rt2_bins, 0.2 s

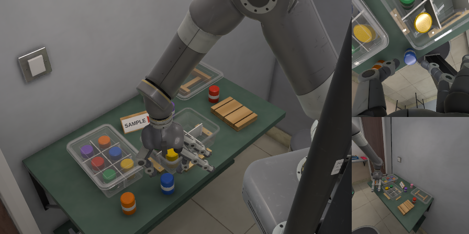R 322 319 93, -6 -2 -100, -17 -98 3, 55, tips 0 -40 176, 30 125 157, 0 38 178, -30 124 157. Base. Camera -369 475 930, 72 -20 -67, -28 -96 -2

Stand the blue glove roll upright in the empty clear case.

0 126 129 126 128 127 129 164 128 128 128 128 128 128 128 128 128 128 128 128 128 128 128
